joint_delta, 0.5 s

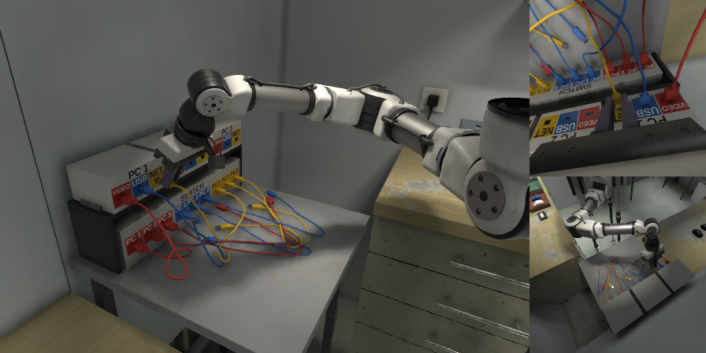R joints 43 91 -81 107 70 -81 54, 820 111 176, 48 10 -87, -19 98 1, 13. Torso joints 625. Base. Camera 250 507 502, 56 -71 -43, -77 -63 3

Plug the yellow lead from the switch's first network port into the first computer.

R484496497469490510485487 B500500500
